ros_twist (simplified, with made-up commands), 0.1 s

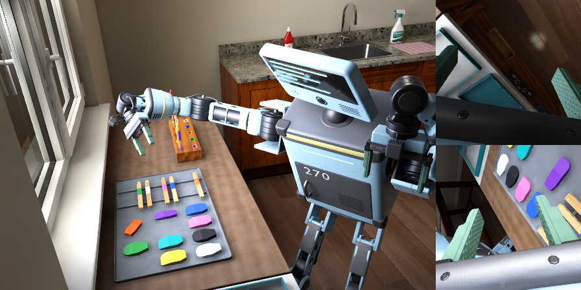R 383 -602 246, 31 76 -57, 18 -63 -75, 62. L 353 238 385, 0 0 -100, 0 100 0, 110. Base. Camera 1191 403 903, -68 -56 -47, -61 79 -6

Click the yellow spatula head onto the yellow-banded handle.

right_twist: {linear: {x: 0.218, y: 0.147, z: -0.067}, angular: {x: 0.03, y: 0.78, z: 0.17}}
right_gripper: {position: 0.062}
left_twist: {linear: {x: 0.000, y: 0.000, z: 0.000}, angular: {x: 0.00, y: 0.00, z: 0.00}}
left_gripper: {position: 0.110}
cmd_vel: {linear: {x: 0.000, y: 0.000}, angular: {z: 0.00}}
